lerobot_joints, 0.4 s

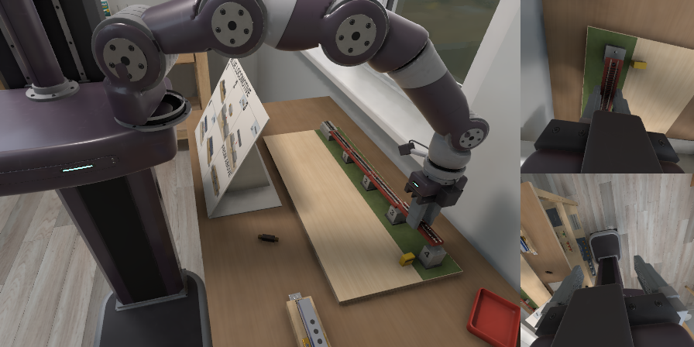R joints -23 2 8 115 0 55 23, 343 -67 384, 0 0 -100, 0 -100 0, 94. L joints 74 73 9 52 4 47 -76, 221 703 78, 5 -1 -100, 1 -100 1, 25. Torso joints 802. Base. Camera 575 257 576, -75 19 -64, 24 97 1
{"right_j1.pos": -23.0, "right_j2.pos": 1.6, "right_j3.pos": 8.2, "right_j4.pos": 115.2, "right_j5.pos": 0.1, "right_j6.pos": 55.0, "right_j7.pos": 22.9, "right_grip.pos": 100, "left_j1.pos": 73.8, "left_j2.pos": 72.7, "left_j3.pos": 8.8, "left_j4.pos": 51.5, "left_j5.pos": 3.8, "left_j6.pos": 46.7, "left_j7.pos": -75.9, "left_grip.pos": 26, "t1.pos": 802.2, "forward.pos": 0.0, "left.pos": 0.0, "turn_left.pos": 0.0}

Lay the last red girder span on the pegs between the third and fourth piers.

{"right_j1.pos": -23.0, "right_j2.pos": 1.6, "right_j3.pos": 8.3, "right_j4.pos": 115.2, "right_j5.pos": 0.1, "right_j6.pos": 55.0, "right_j7.pos": 22.9, "right_grip.pos": 100, "left_j1.pos": 73.8, "left_j2.pos": 74.2, "left_j3.pos": 8.7, "left_j4.pos": 50.5, "left_j5.pos": 3.9, "left_j6.pos": 46.3, "left_j7.pos": -75.9, "left_grip.pos": 16, "t1.pos": 802.2, "forward.pos": -0.1, "left.pos": 0.0, "turn_left.pos": 0.0}
